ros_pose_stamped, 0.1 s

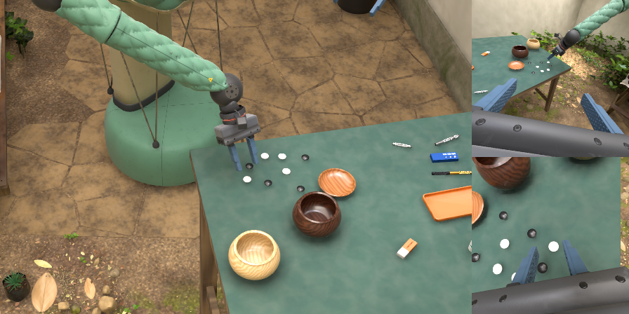R 799 -467 58, 52 -16 -84, -29 -96 0, 42. L 739 66 270, 11 -94 -34, -99 -11 -4, 110. Camera 1616 -1513 1499, -43 53 -73, 75 66 4
right_pose: {position: {x: 0.7988, y: -0.4667, z: 0.0581}, orientation: {x: 0.948, y: -0.141, z: 0.282, w: 0.042}}
right_gripper: {position: 0.0420}
left_pose: {position: {x: 0.7393, y: 0.0664, z: 0.2695}, orientation: {x: 0.599, y: -0.555, z: 0.440, w: 0.372}}
left_gripper: {position: 0.1100}

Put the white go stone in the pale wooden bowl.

right_pose: {position: {x: 0.8082, y: -0.4719, z: 0.0337}, orientation: {x: 0.948, y: -0.140, z: 0.282, w: 0.042}}
left_pose: {position: {x: 0.7401, y: 0.0660, z: 0.2689}, orientation: {x: 0.599, y: -0.555, z: 0.440, w: 0.373}}
